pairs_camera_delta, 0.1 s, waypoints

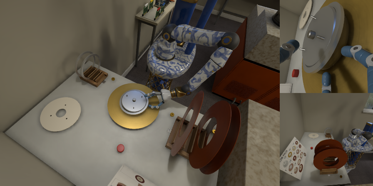R 60 47 883, -94 27 21, 32 50 81, 74, tips 0 -60 147, 32 19 147, -32 19 147. Base. Camera 810, 8 -56 -82

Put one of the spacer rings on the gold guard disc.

position x=+7 y=-10 z=-11 rotation rx=+0.3 ry=+2.7 rz=-1.8 grip=-1 thumb thumb_x=+0 thumb_y=+0 thumb_z=+0 index index_x=+0 index_y=+0 index_z=+0 middle middle_x=+0 middle_y=+0 middle_z=+0 | base forward=+0 left=+0 turn_left=+0.0
